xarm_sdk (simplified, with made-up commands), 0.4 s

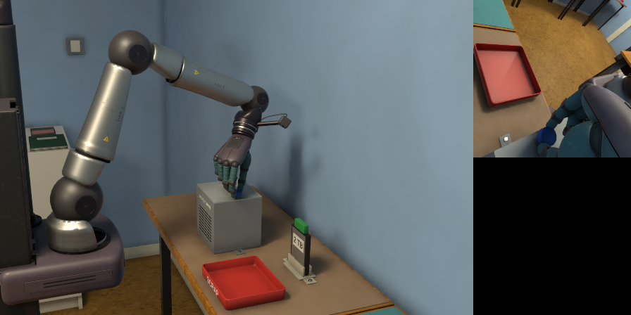R 446 -4 1001, 0 0 -100, -77 -64 0, 9, tips 15 30 124, 16 63 125, 7 44 71, -10 40 63, -21 39 57. Camera -39 -1246 1493, 35 89 -29, 93 -36 1
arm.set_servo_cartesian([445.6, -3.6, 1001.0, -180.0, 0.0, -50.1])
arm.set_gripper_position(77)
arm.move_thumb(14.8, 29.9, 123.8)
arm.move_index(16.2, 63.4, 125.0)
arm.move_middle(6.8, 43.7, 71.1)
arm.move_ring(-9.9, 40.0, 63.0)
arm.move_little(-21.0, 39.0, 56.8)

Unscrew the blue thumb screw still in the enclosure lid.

arm.set_servo_cartesian([446.3, -3.7, 1002.4, -179.9, -0.3, -16.9])
arm.set_gripper_position(0)
arm.move_thumb(18.9, 46.8, 118.4)
arm.move_index(18.5, 47.3, 119.3)
arm.move_middle(6.8, 43.7, 66.1)
arm.move_ring(-9.8, 40.0, 58.1)
arm.move_little(-20.7, 39.8, 52.9)
